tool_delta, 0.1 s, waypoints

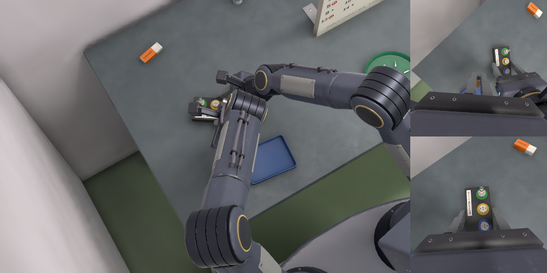R -43 1542 644, -55 84 5, 9 0 100, 60. L -42 1442 540, -25 96 14, 30 -6 95, 8. Camera 1567, -5 94 35, 100 5 0

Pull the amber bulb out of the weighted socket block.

R499500501500499501486 L449504513500524507498
